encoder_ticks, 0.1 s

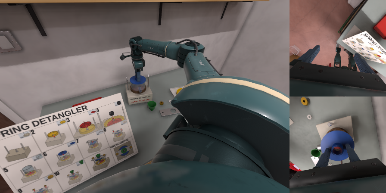R joints 91 63 -94 62 -88 87 -54, 508 -522 168, 0 0 -100, 79 -61 0, 50. L joints 132 42 -112 89 -60 98 -136, 464 230 390, 0 0 -100, 0 -100 0, 110. Torso joints 455. Base. Head -51 41. Camera 82 -65 550, 47 -58 -66, -78 -63 0
3079,2766,982,2752,1047,3039,1437,50,3546,2522,775,3061,1365,3163,496,110,455,0,0,2048,1466,2520

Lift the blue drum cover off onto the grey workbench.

3079,2766,982,2751,1047,3039,1437,29,3546,2522,775,3061,1365,3163,496,110,455,0,0,2048,1468,2519
